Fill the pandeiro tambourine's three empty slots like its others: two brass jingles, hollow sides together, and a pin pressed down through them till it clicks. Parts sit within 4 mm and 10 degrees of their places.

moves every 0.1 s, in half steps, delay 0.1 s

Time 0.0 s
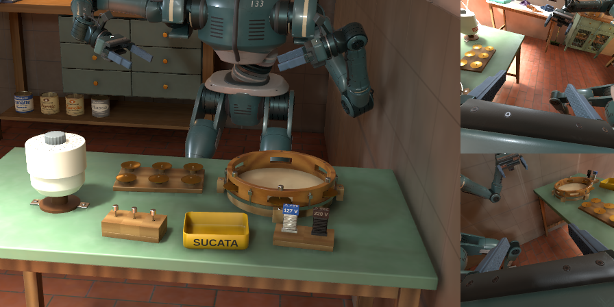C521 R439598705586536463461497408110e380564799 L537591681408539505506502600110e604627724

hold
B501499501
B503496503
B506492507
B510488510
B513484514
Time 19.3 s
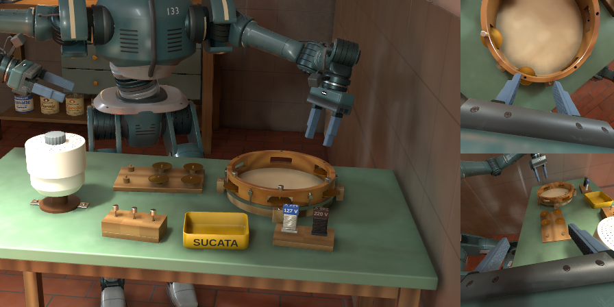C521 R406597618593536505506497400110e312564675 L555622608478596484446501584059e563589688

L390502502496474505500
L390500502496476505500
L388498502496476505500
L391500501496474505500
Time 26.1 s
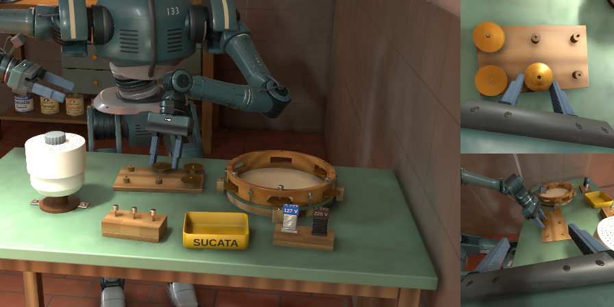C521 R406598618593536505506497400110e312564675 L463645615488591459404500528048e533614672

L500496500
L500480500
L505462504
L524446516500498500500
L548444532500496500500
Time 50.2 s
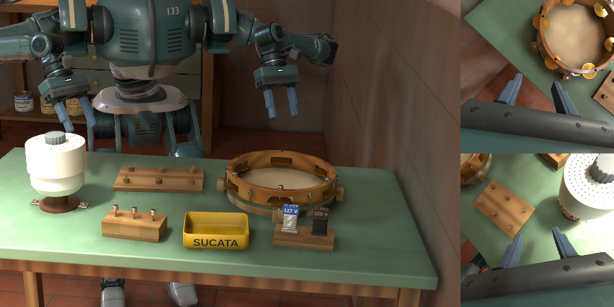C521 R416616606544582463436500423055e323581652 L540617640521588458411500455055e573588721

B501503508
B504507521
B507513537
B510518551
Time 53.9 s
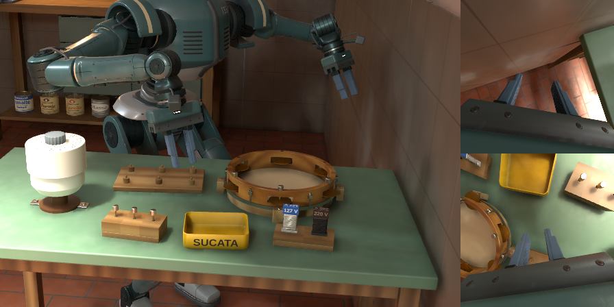C521 R479622566522596483410513459028e399582604 L593617696538588473442500419055e585588782

R470508448512534508500
R470506448512534508500
R472506449512534508500
R473508447512534508500
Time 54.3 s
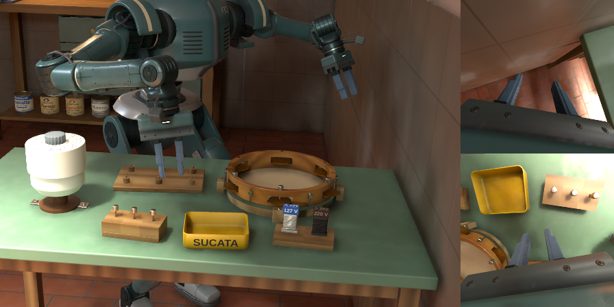C521 R473624554512598488402510484028e404583602 L593617696538588473442500419055e585588782

R473508447512534508500
R474508450512534508500
R477506459508528507500
R483504469507522504500
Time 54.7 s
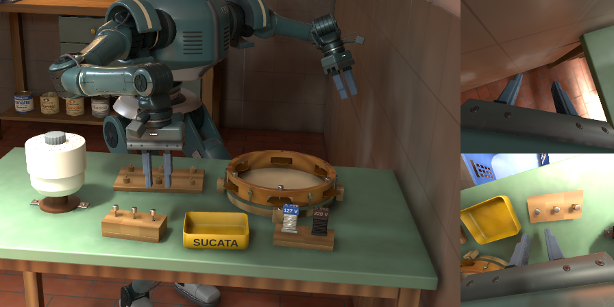C521 R468626543504600495401505510028e414583599 L593617696538588473442500419055e585588782

R484502472505518504500
R487502475505516504500
R492502485503510503500
hold
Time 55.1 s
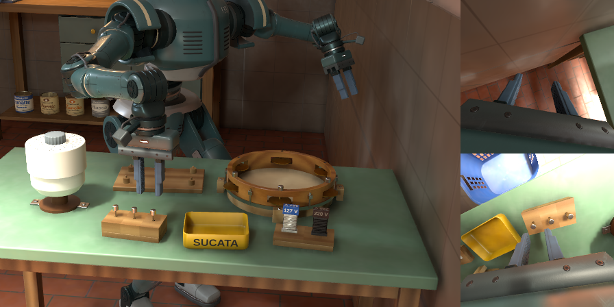C521 R464626536501600500403501525028e420582597 L593617696538588473442500419055e585588782

hold
hold
R508512496
R512526495
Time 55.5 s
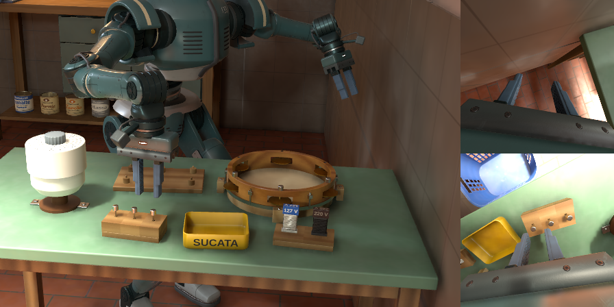C521 R464627536500600500404500526028e421582597 L593617696538588473442500419055e585588782

R512536495
R505536497
R503532499
R500524500
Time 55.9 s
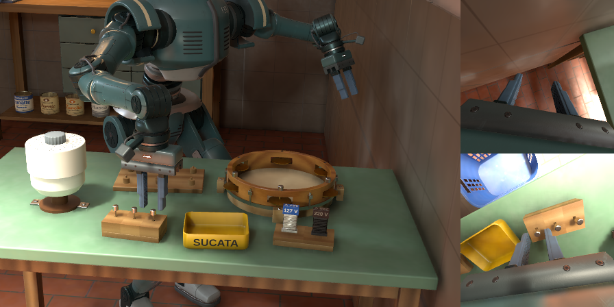C521 R466634535500600500403500526028e424584597 L593617696538588473442500419055e585588782

hold
hold
R500500500
R500500500500500500472
hold
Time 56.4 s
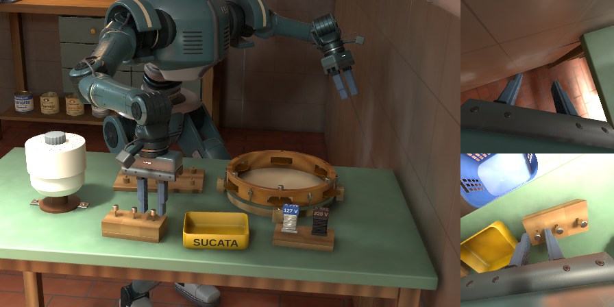C521 R466636535500600500403500526028e424585597 L593617696538588473442500419055e585588782

hold
hold
hold
hold
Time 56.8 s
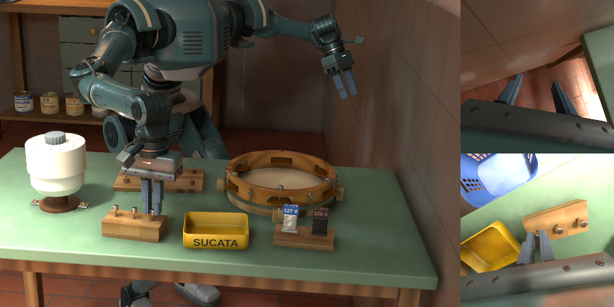C521 R466636535500600500403500526010e424585597 L593617696538588473442500419055e585588782

R500490500
R500474500
R499456502
R503442505500498500500
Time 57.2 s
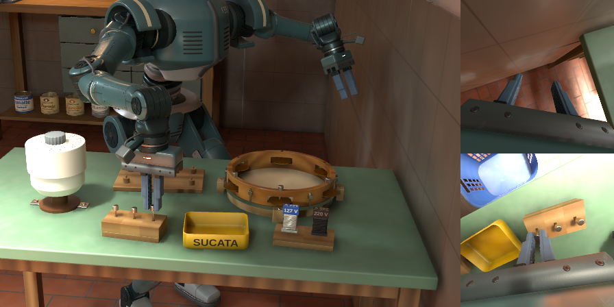C521 R466633535500600500403500526010e424584597 L593617696538588473442500419055e585588782

R514438523500490500500
R531446548500478500500
R540460565500468500500
R546476573502464501500
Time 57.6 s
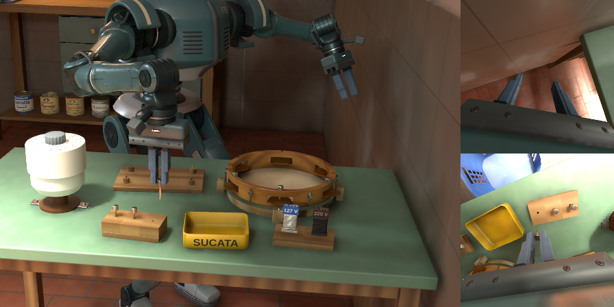C521 R470621542500600499401500515010e421581597 L593617696538588473442500419055e585588782

R548486574502464501500
R548488574502464501500
R547488576503462499500
R547488576501462498500e501490498
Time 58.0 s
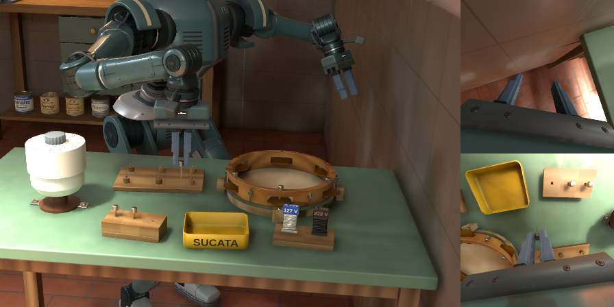C521 R480617558500600500401500488010e419582597 L593617696538588473442500419055e585588782

R548488574500464500500e503480497
R548486574500464500500e512484495
R548486574502464501500e518486495
R548486574502464501500e523482495
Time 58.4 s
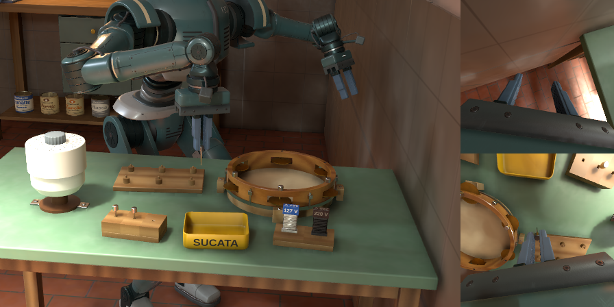C521 R490614575500600499408500462010e420579597 L593617696538588473442500419055e585588782

R550486575501462498500e523476495
R547488576501464498500e531484495
R547486576500464500500e537480495
R549486577500464500500e545476496
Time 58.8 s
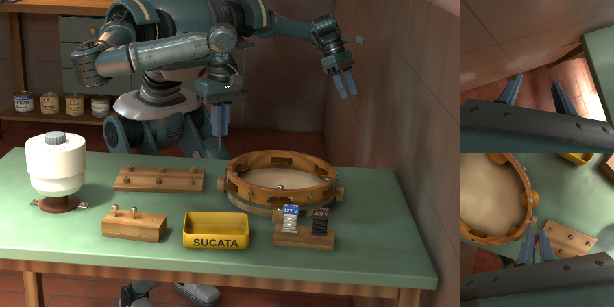C521 R499612591500600500421500439010e425575596 L593617696538588473442500419055e585588782

R546492572500464500500e545482498
R543502568502466501500
R533514553502474501500
R520526530500486500500
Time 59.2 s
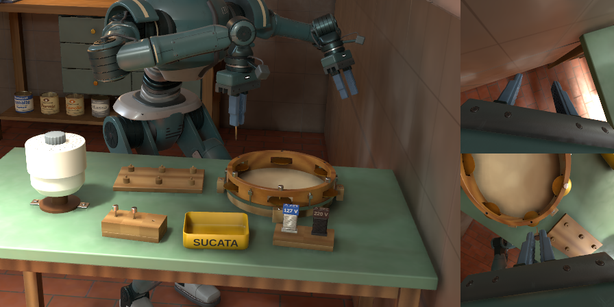C521 R509611606500600500439500420010e435572595 L593617696538588473442500419055e585588782

R507526511
R501516503501498498500
hold
hold
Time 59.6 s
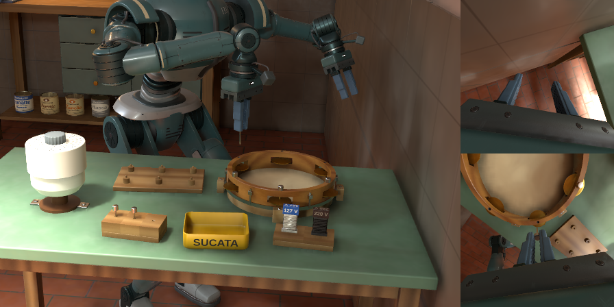C521 R510615609500600500443500418010e437574596 L593617696538588473442500419055e585588782

hold
R499512497
R499526497
R499532497499500502500
R501528498
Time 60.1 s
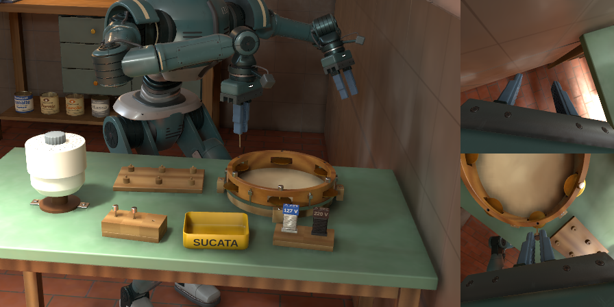C521 R510618609500600500443500418010e437575596 L593617696538588473442500419055e585588782

R500522500498500499500
R500518500
R500514500
R500512500
